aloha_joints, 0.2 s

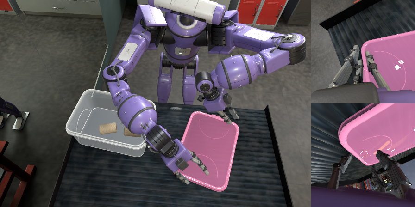R joints 109 45 -70 63 111 -62 4, 757 57 41, 18 59 -79, -59 70 39, 70. L joints 136 66 -107 127 -91 102 -24, 486 223 38, 17 60 -79, 96 -28 -1, 15. Torso joints 447. Camera 1069 -71 932, -58 -5 -81, -9 100 0
[2.379, 1.159, -1.861, 2.212, -1.588, 1.774, -0.415, 0.12, 1.910, 0.785, -1.219, 1.105, 1.936, -1.073, 0.071, 0.55, 0.447]

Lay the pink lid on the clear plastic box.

[2.377, 1.155, -1.859, 2.198, -1.595, 1.770, -0.421, 0.11, 1.909, 0.791, -1.220, 1.127, 1.934, -1.071, 0.085, 0.54, 0.447]
